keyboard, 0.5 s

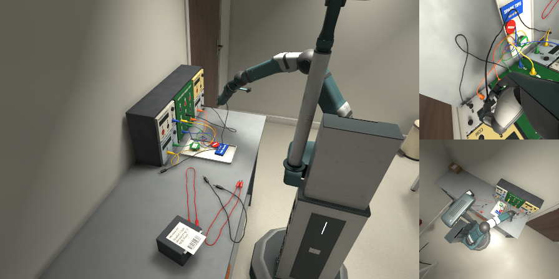R 65 674 1359, -20 41 89, -57 69 -45, 2, tips 18 34 106, 19 57 108, 7 45 62. Base. Camera 857, 0 58 81, 100 0 0

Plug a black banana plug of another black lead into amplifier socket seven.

> a79 f39 s38 i8 q26 l16 x2 thumb 0 5 -2 index 0 -4 -3
